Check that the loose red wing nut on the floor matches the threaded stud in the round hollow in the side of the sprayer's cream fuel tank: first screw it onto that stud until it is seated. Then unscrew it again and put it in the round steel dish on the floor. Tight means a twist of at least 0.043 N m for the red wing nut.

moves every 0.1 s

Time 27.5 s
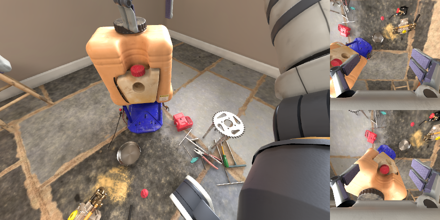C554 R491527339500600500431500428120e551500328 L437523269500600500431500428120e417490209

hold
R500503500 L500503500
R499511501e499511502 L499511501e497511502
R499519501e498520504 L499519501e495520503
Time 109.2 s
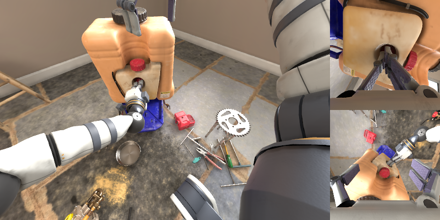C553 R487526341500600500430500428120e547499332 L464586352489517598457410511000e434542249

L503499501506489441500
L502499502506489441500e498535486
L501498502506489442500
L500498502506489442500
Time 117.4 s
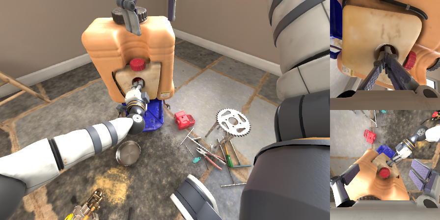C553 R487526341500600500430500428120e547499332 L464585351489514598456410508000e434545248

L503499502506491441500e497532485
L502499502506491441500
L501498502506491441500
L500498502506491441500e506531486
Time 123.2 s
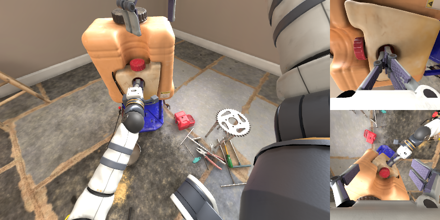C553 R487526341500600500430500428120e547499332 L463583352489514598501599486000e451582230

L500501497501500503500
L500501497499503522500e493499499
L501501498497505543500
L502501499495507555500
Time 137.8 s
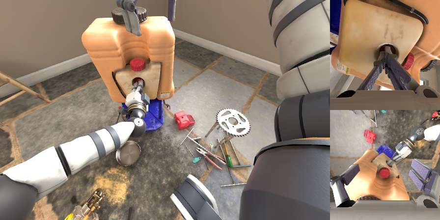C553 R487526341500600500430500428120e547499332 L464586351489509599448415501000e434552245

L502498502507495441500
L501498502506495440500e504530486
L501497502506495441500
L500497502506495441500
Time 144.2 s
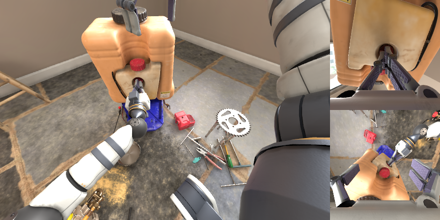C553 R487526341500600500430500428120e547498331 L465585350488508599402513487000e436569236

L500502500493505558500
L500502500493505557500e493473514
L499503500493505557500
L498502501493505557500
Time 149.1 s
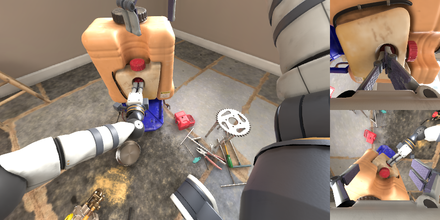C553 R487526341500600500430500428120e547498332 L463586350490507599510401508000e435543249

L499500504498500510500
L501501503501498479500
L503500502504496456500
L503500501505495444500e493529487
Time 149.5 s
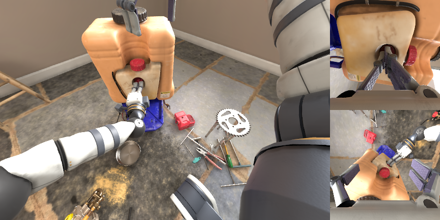C553 R487526341500600500430500428120e547499332 L464586351489508599477403505000e435546248

L503499501506495441500
L503498501506495440500
L502498501506495441500
L501497501506495441500e503528486
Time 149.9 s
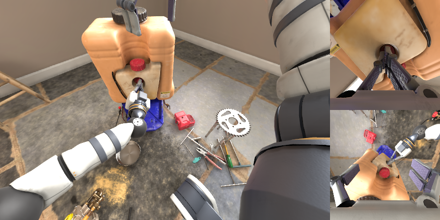C553 R487526341500600500430500428120e547498332 L465586351489509599413451495000e434557243

L500497502507495441500
L499497502507494441500
L499497502506494442500e512526487
L498497502506495441500
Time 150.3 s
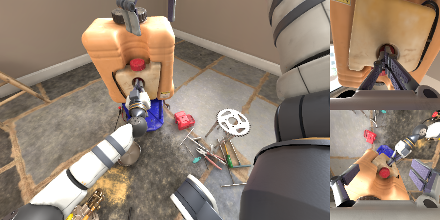C553 R487526341500600500430500428120e547499332 L465584351489509599406530486000e437568237

L497498502506495441500
L496498502506495441500e519524488
L496499502506494441500e523523488
L496500502506494442500e526521489
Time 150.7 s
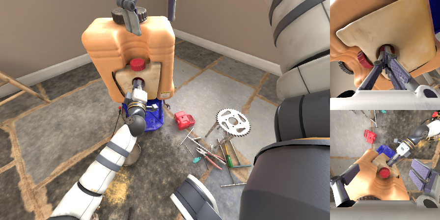C553 R487526341500600500430500428120e547498332 L464583351489509599459590487000e444578232

L496500501506495445500e526517490
L497501499504497464500
L498501497501498484500
hold
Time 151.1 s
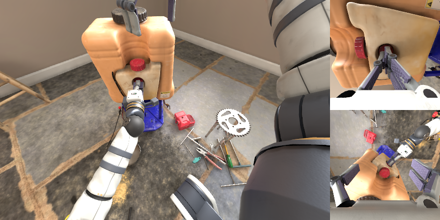C553 R487526341500600500430500428120e547499332 L463584350489510599501600490000e450582229

hold
L500500500
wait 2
L501500500498502523500
L503500500496504546500
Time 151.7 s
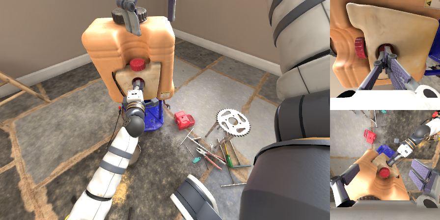C553 R487526341500600500430500428120e547499332 L464584350489510599491599489000e449582229

L502501500495505557500e476482510
L502502500494505557500
L502502500493505558500
L501503499493505557500e481477513
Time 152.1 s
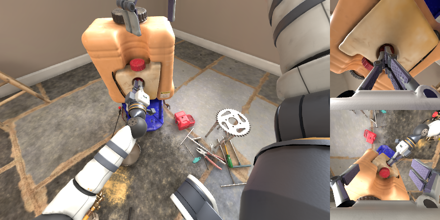C553 R487526341500600500430500428120e547499332 L465584350488508599421559486000e439573234

L500503500494505557500
L501503500494506557500
L500502500493505557500
L499502500493505556500e493473513
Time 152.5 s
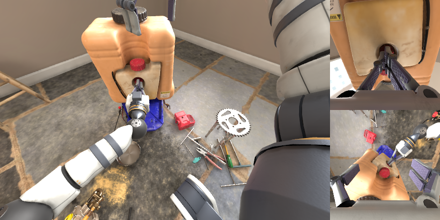C553 R487526341500600500430500428120e547498331 L465585349489508599402482490000e434563239

L499502501493505557500
L498502501494505557500
L498502500494505557500e501473514
L498501500494505558500
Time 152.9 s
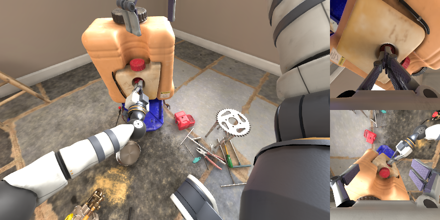C553 R487526341500600500430500428120e547499332 L464586350490507599446416500000e433552245

L498501500493505557500
L497500501494504553500e507474512
L498500503496502535500
L499500505499500510500
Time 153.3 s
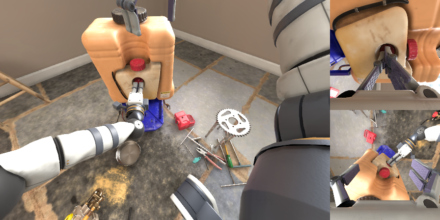C553 R487526341500600500430500428120e547498332 L463586350490508599513401509000e436543249

L501500503501498479500
L503500501504496456500
L503499501505495444500
L503499501506495441500e495530486
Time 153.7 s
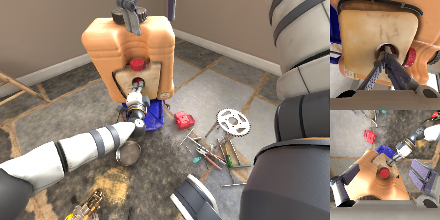C553 R487526341500600500430500428120e547498332 L464586350489508599466406504000e434548247

L502498501506495441500
L502498501507495441500
L501497501506495442500e504529486
L500497501506495441500
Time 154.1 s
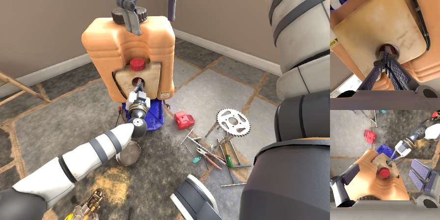C553 R487526341500600500430500428120e547498332 L465585350489508599408461493000e434560241

L499497502506495441500
L499497502506494442500
L498498502506494442500e514526487
L498498502506495442500
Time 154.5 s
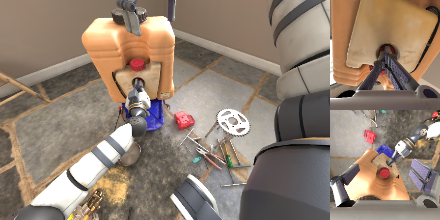C553 R487526341500600500430500428120e547499332 L465584351489509599410541486000e438570236

L497499502506495441500
L497499502506495441500e523522488
L497500501506494442500
L497500501505495446500
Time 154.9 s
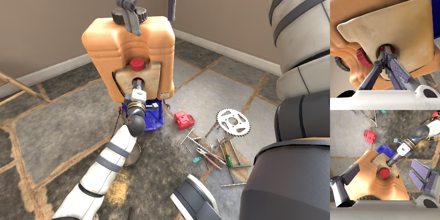C553 R487526341500600500430500428120e547498332 L464583351489509599469594488000e446579231

L498501499504496464500
L499501497502498485500
hold
hold
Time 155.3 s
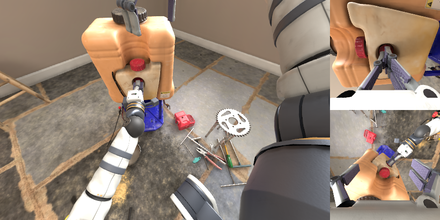C553 R487526341500600500430500428120e547499332 L464584350489509599500600491000e450582229

hold
L501500500498502522500
L502500500495504545500e481488507
L502501500494505556500
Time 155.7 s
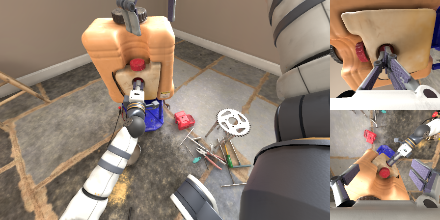C553 R487526341500600500430500428120e547499332 L464583350489509599471595488000e446580230

L502502500494505556500
L501502500494505557500
L501502500494505557500
L501502500494505557500e485475513
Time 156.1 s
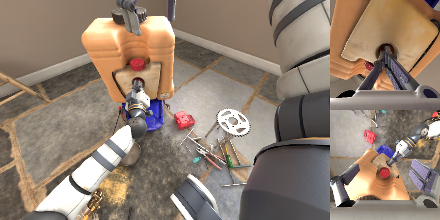C553 R487526341500600500430500428120e547498332 L465584350488508599411543486000e437571235

L501503500493505556500
L500503500493505556500e491475513
L499503500494505556500
L499503500494505557500
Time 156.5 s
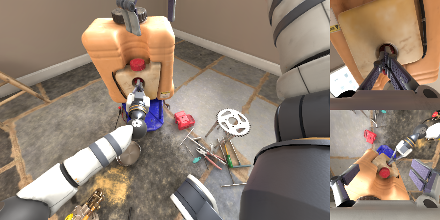C553 R487526341500600500430500428120e547498332 L465585349489507599407464492000e433561240

L499502501493505557500
L498501501493505557500e500473514
L498501501494504556500
L498501500494504556500
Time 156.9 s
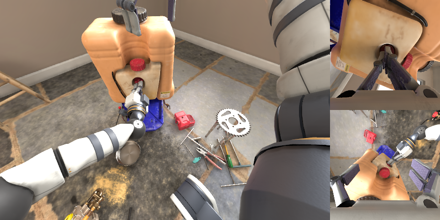C553 R487526341500600500430500428120e547498332 L464586350490507599461408503000e433550246

L498500500494504553500
L498500502495503534500
L499500505498501510500
L501500504501498480500e498513496
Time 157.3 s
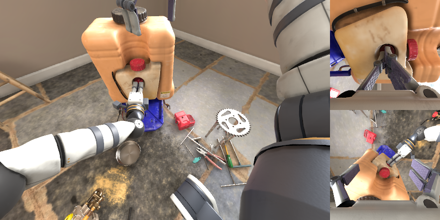C553 R487526341500600500430500428120e547498331 L463586350490508599510401509000e436542250

L503500502504496457500
L503500501506495444500
L503499501506495442500
L503498501506495442500e498529486
